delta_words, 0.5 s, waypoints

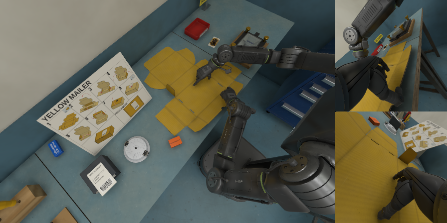R 178 789 508, -1 100 1, -92 0 -40, 61, tips 9 -11 102, 12 89 104, 5 37 63, -8 34 55, -18 32 50. L 297 764 384, 1 97 24, 0 24 -97, 33, tips 19 -7 93, 13 -67 91, 5 -37 62, -8 -34 56, -17 -33 50. Base. Camera 800, -3 93 38, 100 3 0

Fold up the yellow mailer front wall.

R down 12 away 2 tipnear 1 tipright 1 close 15t512504501i505487504m500500500r500500500l500500500 L left 3 up 17 near 1 tipaway 1 cw 1 close 13t486488493i500500500m500500500r500499500l500500500 B500500500
